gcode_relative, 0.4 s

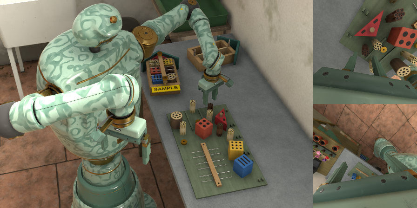R 440 -261 456, -1 0 -100, -96 -26 1, 110. L 287 404 94, 0 0 -100, -20 -98 0, 42. Base. Camera 968 -748 1262, -48 57 -67, 77 64 -2

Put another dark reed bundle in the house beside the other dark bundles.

T2 G91 G1 X0.2 Y1.0 Z-19.3
